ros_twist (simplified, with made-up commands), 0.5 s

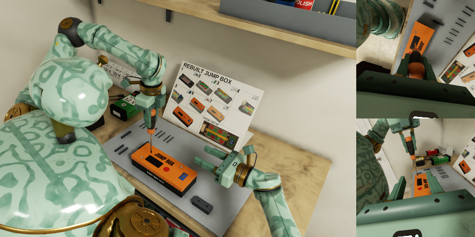R 431 -125 222, -12 99 -6, 99 12 -1, 50. L 394 79 259, 0 1 -100, 96 27 0, 29. Base. Camera -56 -440 804, 59 52 -61, 69 -72 5

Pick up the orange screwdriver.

right_twist: {linear: {x: 0.000, y: 0.000, z: 0.000}, angular: {x: 0.00, y: 0.00, z: 0.00}}
right_gripper: {position: 0.050}
left_twist: {linear: {x: -0.018, y: 0.047, z: -0.001}, angular: {x: 0.02, y: -0.03, z: 1.89}}
left_gripper: {position: 0.000}
cmd_vel: {linear: {x: 0.000, y: 0.000}, angular: {z: 0.000}}
